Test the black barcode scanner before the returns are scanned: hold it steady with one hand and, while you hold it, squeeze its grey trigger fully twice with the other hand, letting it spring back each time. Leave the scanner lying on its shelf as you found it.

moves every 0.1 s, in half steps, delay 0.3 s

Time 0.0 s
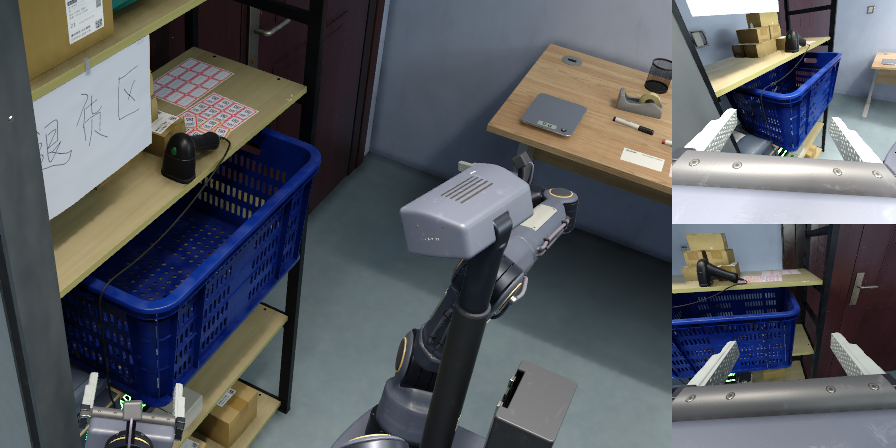C538 R578746604418517555554494584110e582726508 L451746461489516598598519508110e534728414

hold
R500496500 L500494500
R500484500e500484500 L500482500e500484500
R502468501e500466500 L502468501e500466500
R501454503e500456500 L502456501e500456500
R499446502e500458500 L501446503e501458498
R500454500e500460500 L499452502e500460500
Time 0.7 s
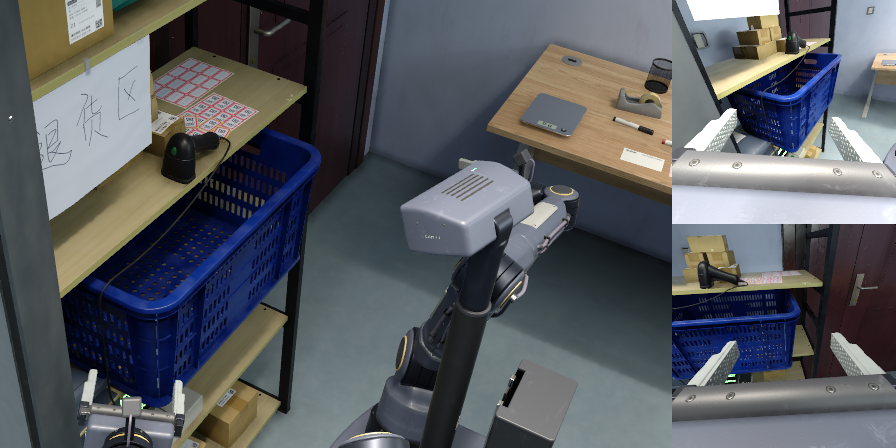C538 R578745603418517555554494584110e582725508 L451745461489516598598519508110e534727414

R502458501e500460500 L500458500e500460500
R502462501e500460500 L500462500e500460500
R500462500e500460500 L500460500e500460500
R500460500e500458500 L500460500e500458500
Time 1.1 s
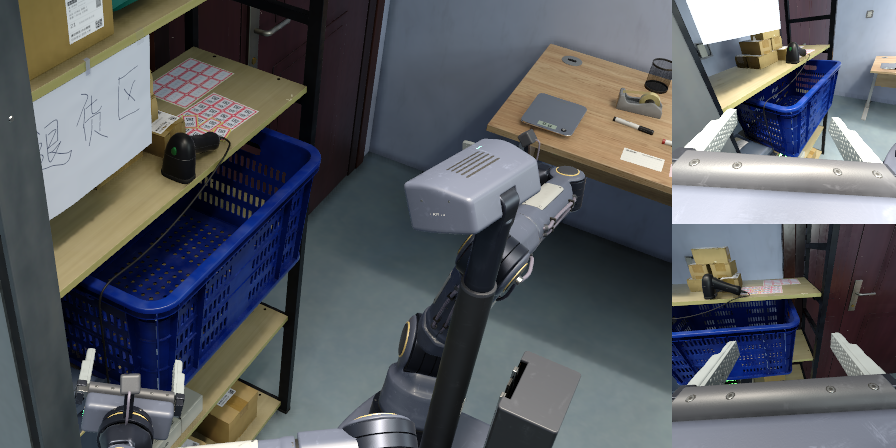C538 R578733603418517555554494584110e582715508 L451733462489516598598519508110e534717414

R499462502e500458500 L502462501e500458500
R501472503e501458503 L501470503e499458502
R502486501e501474503 L499484502e497474501
hold
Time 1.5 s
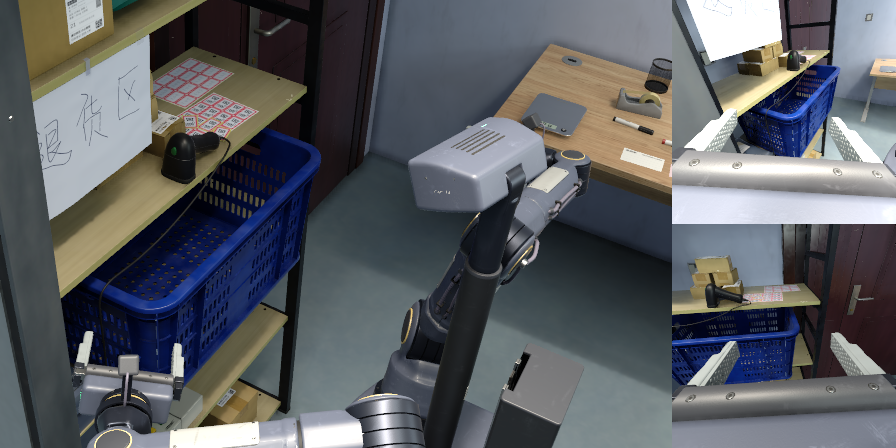C538 R578724603418517555554494584110e582706508 L451724461489516598598519508110e534708414

hold
L502498501
hold
R497500501500500500495 L501498503499500502497
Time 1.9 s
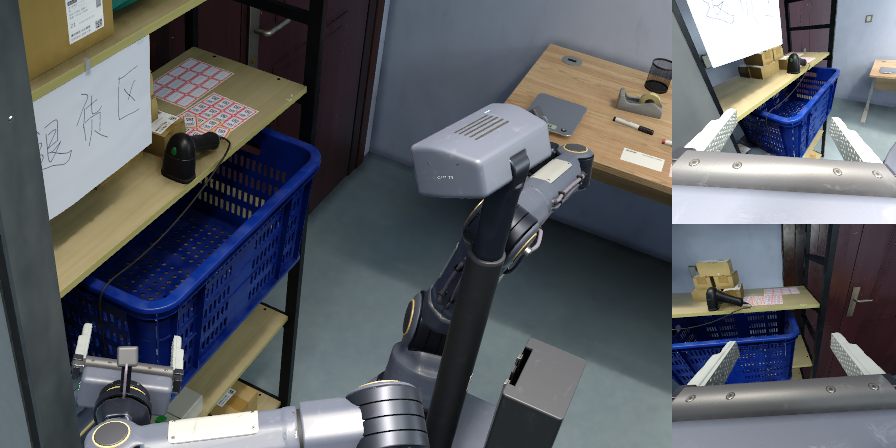C538 R578722604418517555554494584110e582700509 L451722461489516598598519508110e534703414

R471502507502492495500 L498502523497500512500
R438506512508480488490 L498504549490498526494
R422508513510476487500 L498504565487498534500
R420508513510476487493 L498504569488498536491
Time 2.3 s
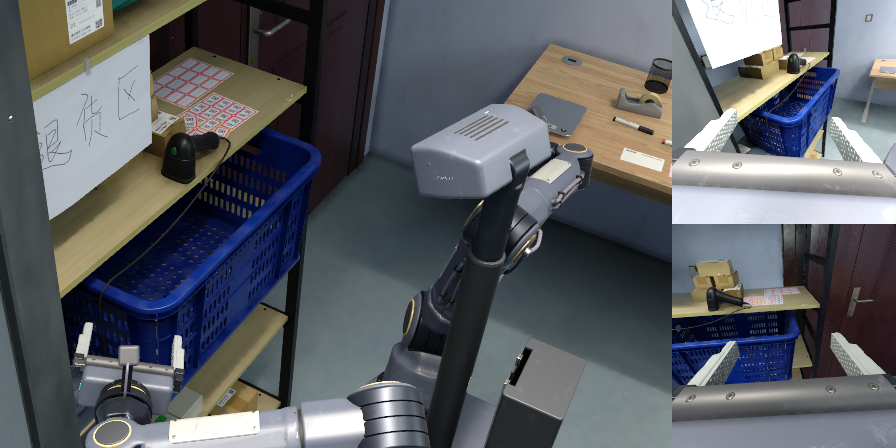C538 R577722604418517554554494584110e582701508 L451721462489517598597521508110e534703414

R423508512508474486500 L498506569488496536500
R422508513509474484495 L500504570488496536497
R422506513511474485500e508492532 L502504575488498536500
R424506512510476487496 L501504577489498535497
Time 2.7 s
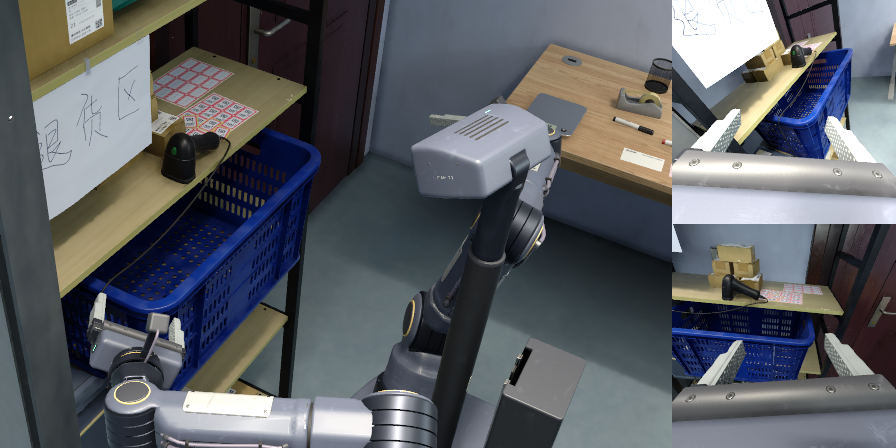C538 R563723606412522542539484591095e585700510 L450723474484521596590542506101e537704412

R427508511508476486500 L500506579489496535500
R425506511511474485495 L502506584488496536496
R424506512511474485500 L505504588488498536500
R426506513508476486495 L506504590488498536496
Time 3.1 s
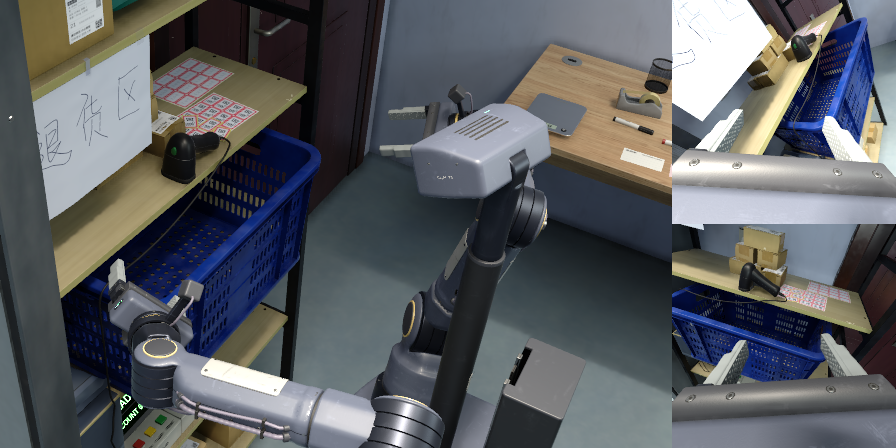C538 R543725609408531524516473595086e587699517 L450724493475523594573568503095e538705410

R430506510508476486500 L505504592489498535500
R430506510510476487495 L507504597488498536496
R429506512510476487500 L510504601488496536500
R432506511510476487500 L511504599490496533500
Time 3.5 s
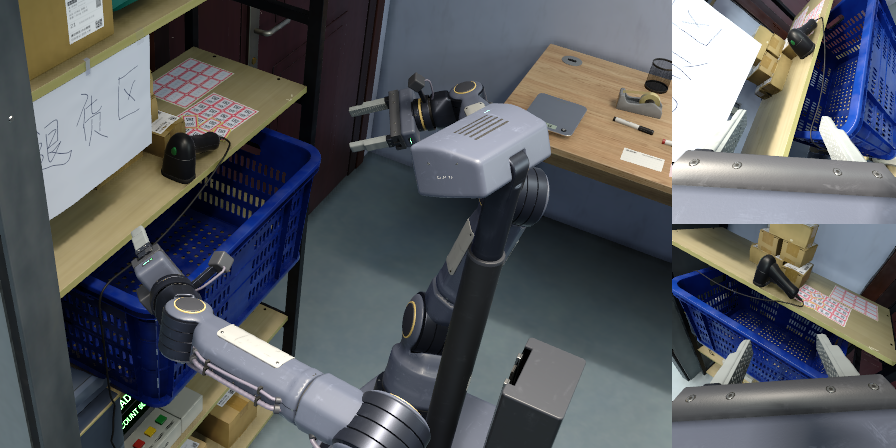C538 R527727612409540508494466594076e590698528 L451725512467523591552585497087e533704410

R453504508507484490500 L509502569494498524500
L504500526
R502496496502500501500 Le503496508
hold
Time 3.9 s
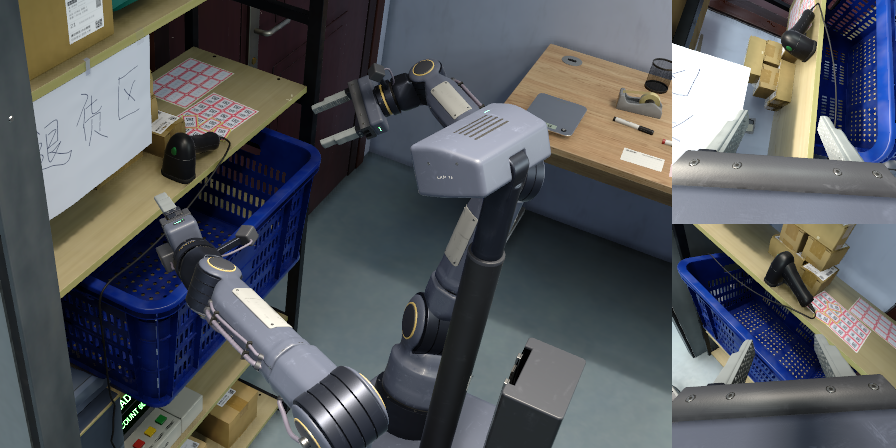C538 R511729615413550495473461588071e590698543 L453726534459522589529595490083e520702416

L499498497
Le508498506
L501498498
Le512496508
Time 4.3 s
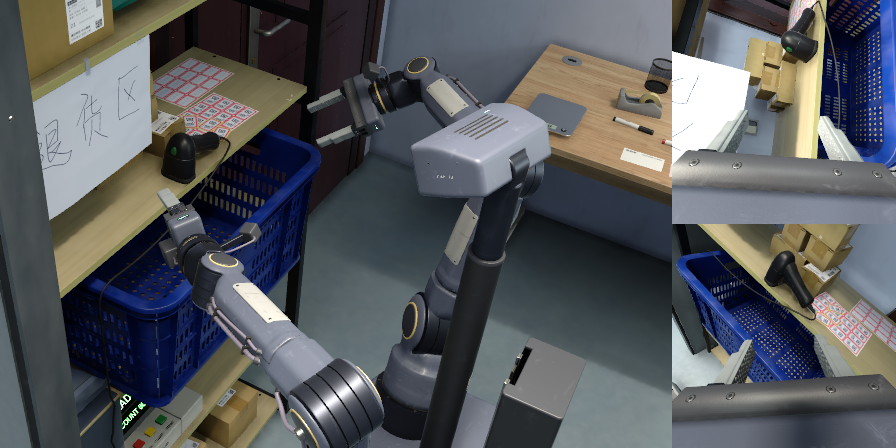C538 R511729615414550495472460587071e590698545 L453726535458521588527596490083e519701418

R502498496
Le511496509
hold
Le516496514
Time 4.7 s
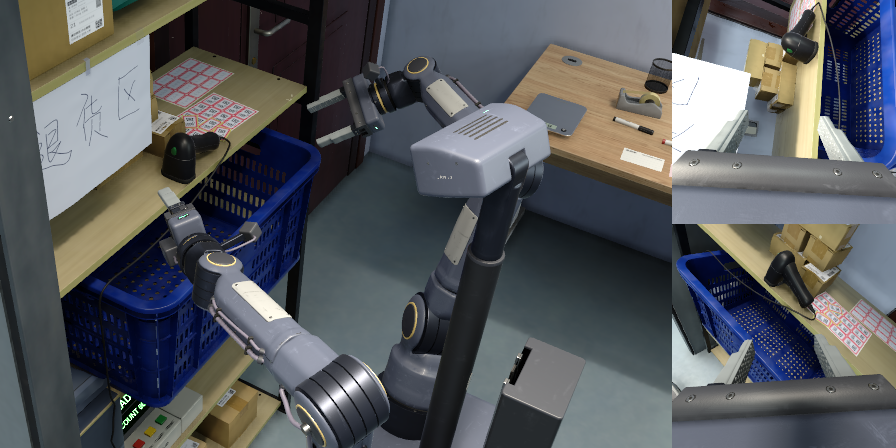C538 R511729615414550495472460588071e590698545 L453726535458521589527596490083e521701419

Le521494516
Le521494518
Le522494519
Le526494525
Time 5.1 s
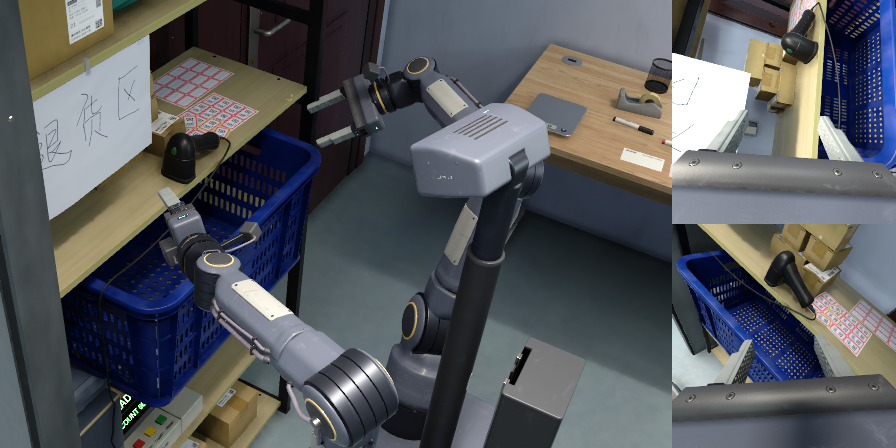C538 R511729615414550495472460588071e590698545 L453726535458521589527596490083e523700421

L502498496e532492532
Le538492539
L501498498e542494547
Le544496554
